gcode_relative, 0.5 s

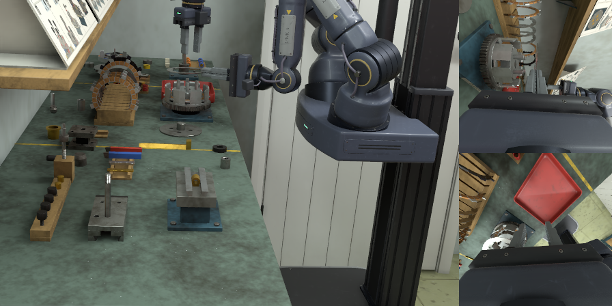R 494 -156 158, 0 -1 -100, -72 -69 0, 41. L 458 11 127, 91 -42 -4, 2 -5 100, 1. Base. Camera 606 1759 507, -12 -94 -33, -99 11 7

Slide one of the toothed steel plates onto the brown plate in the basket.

T1 G91 G1 X10.5 Y115.2 Z-2.2 A0.2 B0.5 C0.5 S40.5
T2 G91 G1 X-3.8 Y2.6 Z-3.8 A-1.7 B-0.3 C1.1 S0.2
